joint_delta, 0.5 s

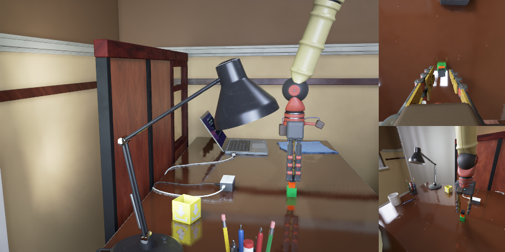R joints -36 31 32 99 1 18 -11, 436 293 831, -1 0 -100, 72 -70 0, 42. Torso joints 305. Camera -304 1208 1187, 82 -55 -17, -56 -83 -1

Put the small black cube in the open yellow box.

R500500500500500500500473
